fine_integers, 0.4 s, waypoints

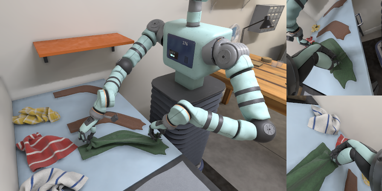R 609 40 846, 0 -1 -100, 100 1 0, 0, tips 10 41 101, 18 44 104, 3 48 105. L 352 185 846, -2 4 -100, -58 81 4, 0, tips 15 -38 102, 17 -51 105, 3 -44 103. Base. Camera 727 594 1414, -49 -69 -53, -83 56 3
60889,4037,84552,22107,22259,-64,0,1042,4080,10116,1849,4375,10397,289,4787,10476,35216,18522,84603,9515,-29834,-648,0,1510,-3762,10234,1653,-5071,10543,327,-4383,10275,0,0,0

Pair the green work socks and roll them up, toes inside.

61406,5011,82800,22217,22218,-2,0,1584,6069,8994,1635,2874,9596,385,3851,10031,35670,19460,82743,9547,-29941,-73,43,1653,-5995,8969,1660,-3015,9627,412,-4047,10035,60,91,-10
